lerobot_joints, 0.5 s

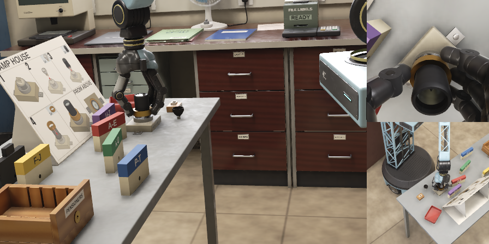R joints 18 46 -21 98 24 41 102, 642 -386 860, 0 1 -100, -91 -42 -1, 51, tips 0 -34 175, 30 24 176, 0 40 179, -30 31 177. Torso joints 500. Camera 493 1342 1337, 1 -96 -29, -100 1 -8
{"j1.pos": 18.4, "j2.pos": 45.8, "j3.pos": -21.5, "j4.pos": 97.7, "j5.pos": 24.3, "j6.pos": 41.2, "j7.pos": 102.4, "grip.pos": 33, "thumb_x.pos": 0.0, "thumb_y.pos": -34.3, "thumb_z.pos": 175.0, "index_x.pos": 30.3, "index_y.pos": 24.3, "index_z.pos": 176.2, "middle_x.pos": 0.0, "middle_y.pos": 40.0, "middle_z.pos": 178.7, "ring_x.pos": -30.3, "ring_y.pos": 30.7, "ring_z.pos": 177.4, "t1.pos": 499.9}

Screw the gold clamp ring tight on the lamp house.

{"j1.pos": 9.3, "j2.pos": 49.5, "j3.pos": -35.0, "j4.pos": 98.0, "j5.pos": 38.0, "j6.pos": 44.9, "j7.pos": 148.6, "grip.pos": 24, "thumb_x.pos": 0.0, "thumb_y.pos": -18.1, "thumb_z.pos": 170.4, "index_x.pos": 30.3, "index_y.pos": 24.6, "index_z.pos": 175.7, "middle_x.pos": 0.0, "middle_y.pos": 26.8, "middle_z.pos": 176.3, "ring_x.pos": -30.3, "ring_y.pos": 25.9, "ring_z.pos": 176.4, "t1.pos": 500.1}
